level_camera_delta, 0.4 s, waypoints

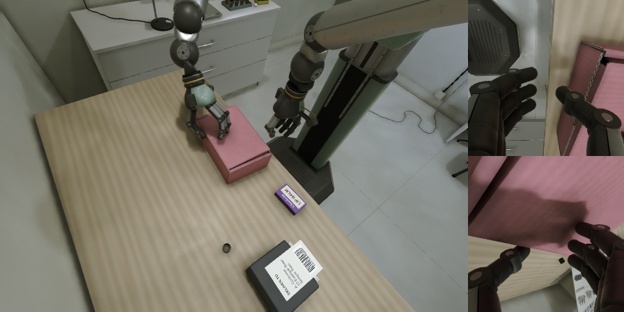R -20 537 448, 33 80 -50, 90 -43 -9, 46, tips 0 -29 143, 23 43 146, 0 35 146, -23 35 146. L 192 534 472, -5 100 -2, -83 -5 -55, 23, tips 0 21 145, 23 -19 147, 0 -19 147, -23 -19 147. Base. Camera 625, 8 82 56, 100 -10 0

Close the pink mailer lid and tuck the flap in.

R501505499504500511522t500485501i500499500m500507500r500507500 L532496408484499524501t500500500i500500500m500500500r500500500 B500500500
